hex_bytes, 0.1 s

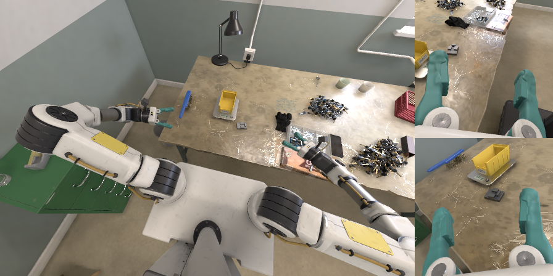R 406 592 317, -54 19 82, 83 1 55, 72. L -172 519 390, 98 18 2, -2 20 -98, 72. Camera 835, 0 88 48, 100 0 0

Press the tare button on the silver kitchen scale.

78F80780F80080080000078881D81E800800800000
